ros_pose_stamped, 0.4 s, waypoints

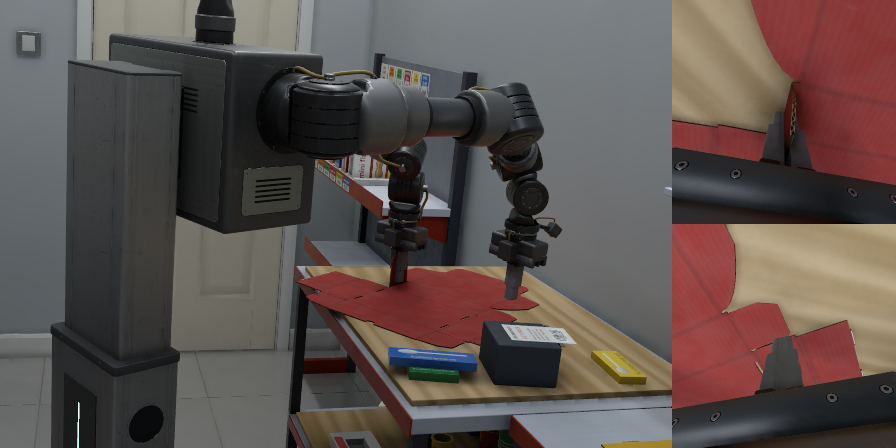R 663 -216 78, 1 3 -100, -6 -100 -3, 0. L 638 74 37, 0 0 -100, 12 -99 0, 3. Base. Camera -795 -1184 599, 68 70 -23, 73 -68 8
right_pose: {position: {x: 0.6632, y: -0.2164, z: 0.0777}, orientation: {x: -0.999, y: 0.029, z: -0.006, w: 0.016}}
right_gripper: {position: 0.0000}
left_pose: {position: {x: 0.6381, y: 0.0744, z: 0.0368}, orientation: {x: 0.998, y: 0.062, z: -0.002, w: 0.001}}
left_gripper: {position: 0.0025}
base: {forward: 0.0000, left: 0.0000, turn_left: 0.000}

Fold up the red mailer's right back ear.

right_pose: {position: {x: 0.6582, y: -0.2274, z: 0.0739}, orientation: {x: -1.000, y: -0.021, z: 0.000, w: 0.000}}
right_gripper: {position: 0.0003}
left_pose: {position: {x: 0.6464, y: 0.0798, z: 0.0350}, orientation: {x: 1.000, y: 0.023, z: 0.002, w: -0.002}}
left_gripper: {position: 0.0000}
